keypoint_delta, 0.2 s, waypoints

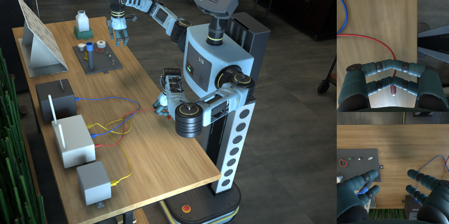R -179 823 1493, 0 100 0, 43 0 -90, 54, tips 19 -35 118, 19 35 118, -19 35 118, -19 -36 118. L 59 1000 1196, -4 99 12, 95 0 32, 0, tips 19 3 108, 19 -5 110, -19 -7 106, -19 6 107. Base. Camera 1863, 4 64 77, 100 -7 0

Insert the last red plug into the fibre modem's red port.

R500500500499500504502500496t500500500i500500500m500500500r500500500 L491481477503500497502500502t500484485i500523473m500518481r500482480 B500500500
